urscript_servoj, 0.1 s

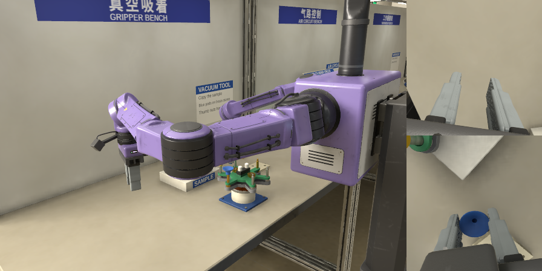R joints 87 31 76 81 -65 -88 26, 561 -141 80, 1 0 -100, 77 -63 1, 37. L joints 78 80 105 102 -54 -114 -55, 469 428 197, 0 0 -100, 91 -41 0, 35. Torso joints 834. Base. Camera -254 926 585, 64 -71 -29, -75 -67 -3
servoj([1.5212, 0.5414, 1.3250, 1.4214, -1.1289, -1.5377, 0.4531]) # right
rq_move(156) # right
servoj([1.3553, 1.3952, 1.8267, 1.7855, -0.9404, -1.9849, -0.9549]) # left
rq_move(161) # left
set_torso([0.834])
set_base([0.000, 0.000, 0.0000])

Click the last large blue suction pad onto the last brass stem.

servoj([1.6185, 0.6169, 1.3132, 1.6914, -1.0826, -1.5999, 0.6582]) # right
rq_move(255) # right
servoj([1.3601, 1.3951, 1.8286, 1.7857, -0.9340, -1.9932, -0.9500]) # left
set_torso([0.831])
set_base([0.000, 0.000, 0.0003])
